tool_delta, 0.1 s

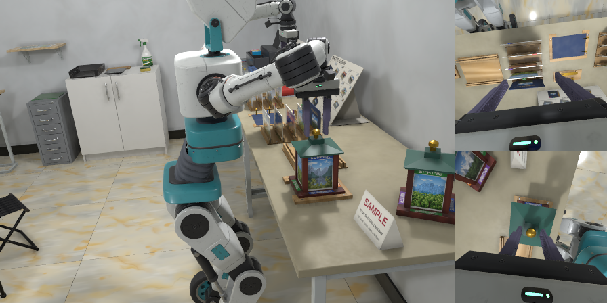R 248 436 1199, 0 100 0, -100 0 -8, 49. L 243 342 1770, 0 100 0, -13 0 99, 128. Base. Camera 634, -3 37 93, 100 7 0

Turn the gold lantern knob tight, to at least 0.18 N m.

R500500499500500500505 L500500500 B500500500
